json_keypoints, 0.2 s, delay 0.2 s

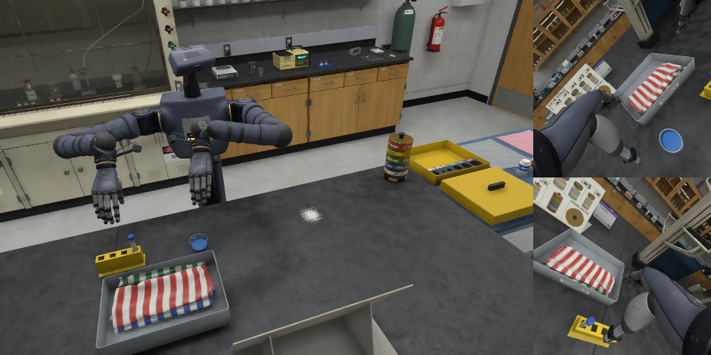R 608 -259 253, 11 1 -99, 99 4 11, 96, tips 15 -12 123, 21 106 124, 4 106 125, -13 107 121, -28 104 102. L 570 -1 251, 11 -2 -99, -98 16 -11, 96, tips 15 12 123, 21 -106 124, 4 -106 125, -13 -106 121, -28 -105 102. Base. Camera 1571 98 899, -84 12 -52, 17 98 -5
{"right": {"points": [594.9, -259.2, 372.4, 549.9, -261.1, 246.9, 665.2, -256.0, 259.2], "thumb": [14.7, -12.4, 122.7], "index": [21.3, 106.0, 124.1], "middle": [4.1, 106.0, 125.2], "ring": [-12.7, 106.8, 121.3], "little": [-27.8, 104.0, 102.3]}, "left": {"points": [557.3, 1.3, 370.0, 513.1, 8.0, 244.5, 626.9, -10.2, 256.9], "thumb": [14.9, 12.2, 122.9], "index": [21.0, -106.2, 124.0], "middle": [3.7, -106.2, 124.9], "ring": [-12.7, -106.4, 121.5], "little": [-28.4, -104.7, 102.0]}, "base": [0.0, 0.0, 0.000]}

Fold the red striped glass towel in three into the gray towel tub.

{"right": {"points": [594.8, -259.4, 372.4, 549.3, -261.4, 247.1, 664.6, -256.2, 258.9], "thumb": [14.6, -11.8, 122.7], "index": [21.2, 105.2, 123.8], "middle": [4.2, 105.8, 125.8], "ring": [-12.7, 107.0, 121.2], "little": [-27.6, 104.3, 102.7]}, "left": {"points": [556.7, 0.8, 370.6, 511.8, 7.8, 245.3, 625.8, -10.4, 257.2], "thumb": [15.0, 12.5, 122.5], "index": [20.9, -106.0, 123.7], "middle": [3.8, -106.1, 124.7], "ring": [-12.6, -106.7, 121.1], "little": [-28.4, -104.9, 102.1]}}
